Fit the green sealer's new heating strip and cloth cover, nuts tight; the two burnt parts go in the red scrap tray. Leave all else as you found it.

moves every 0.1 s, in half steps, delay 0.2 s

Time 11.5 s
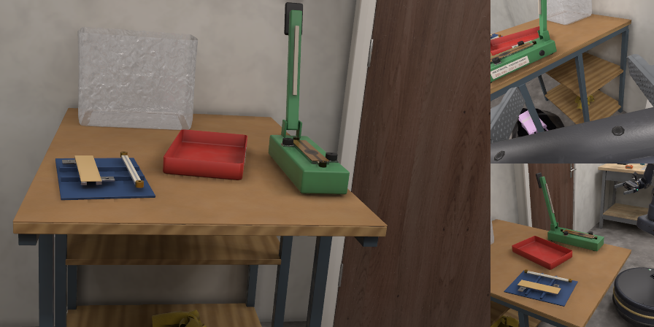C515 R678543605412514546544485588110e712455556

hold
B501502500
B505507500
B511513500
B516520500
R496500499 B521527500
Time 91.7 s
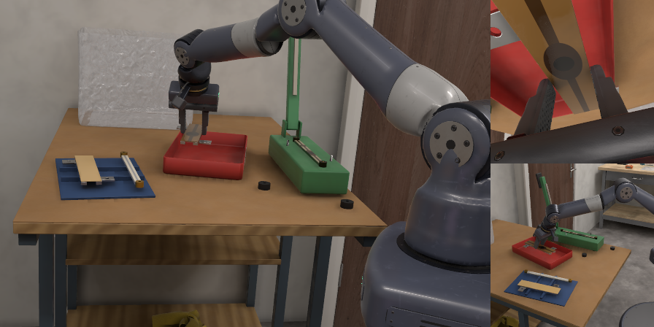C515 R478580613500588547400500501040e533500526

R517518488500502500500
R530538478
R523550483
R510554492
R504546499499500498500
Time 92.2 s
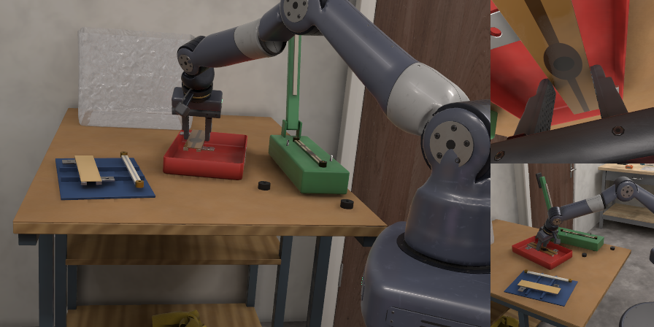C515 R482587610501588547400500501040e534499526

R502528499
hold
R500500498
hold
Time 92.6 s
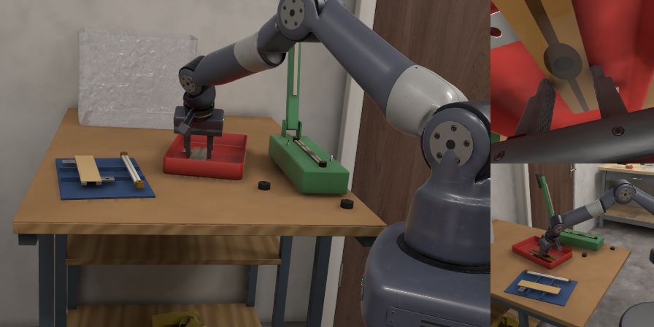C515 R483595610502588547400501502040e533502527

hold
R502498499500500500513
hold
hold
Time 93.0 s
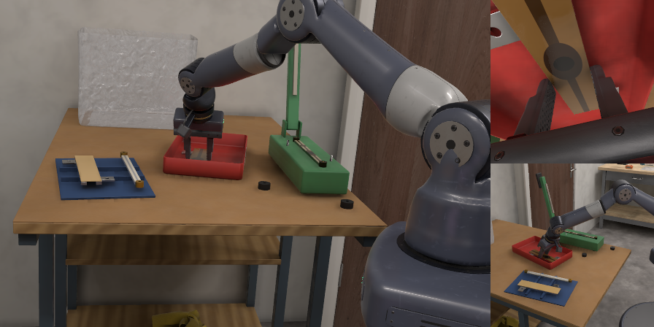C515 R482595610502588547400501501045e533503527

hold
hold
hold
R502478499
R502456499
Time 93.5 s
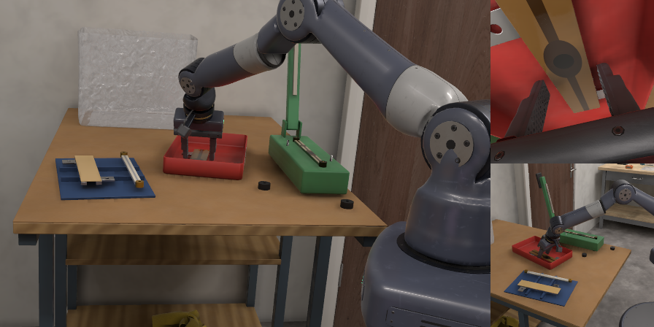C515 R482595610502588547400501501053e533503527

R502438499
R509432498500496500500
R533428491500492500500
R561432485502490500500
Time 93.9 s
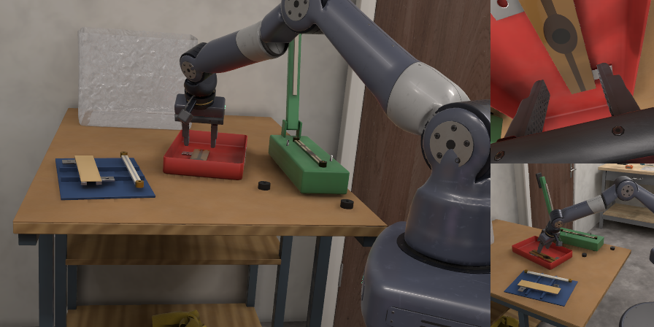C515 R483583609501588547400501500053e536496525

R585456479500490502500
R600484474500492500500
R609496474500492500500
R611498472500492500500
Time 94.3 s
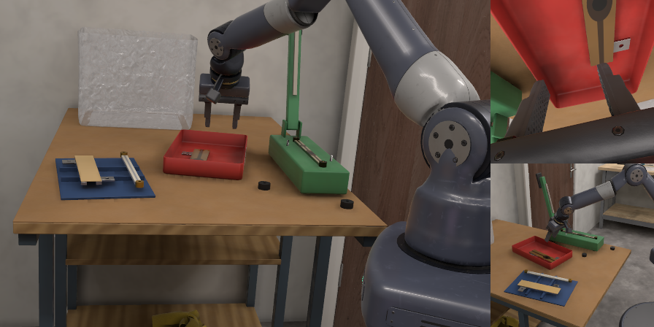C515 R500573606497588547400500493053e548479520

R609500472500494500500
R607500473498494500500
R609500474498492500500
R609500474500492500500
